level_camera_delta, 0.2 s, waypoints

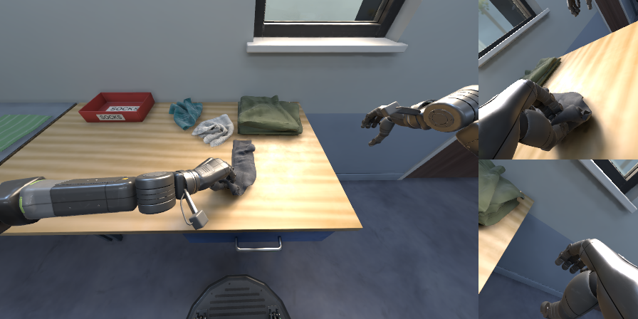R 440 343 421, 2 98 17, 13 -18 98, 63, tips 15 8 124, 21 86 125, 4 86 125, -12 86 122, -28 88 110. L -33 423 275, 27 92 27, -65 39 -65, 2, tips 16 -38 123, 21 -56 125, 4 -55 125, -13 -50 122, -27 -52 110. Base. Head -2 39. Camera 1266, 0 75 66, 100 0 0

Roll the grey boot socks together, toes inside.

R500500500500500500501i500500500m500500500r500500500l500500500 L501495500488500512498t503472487i499517493m501509496r500500500l500499500 B500500500 E501500
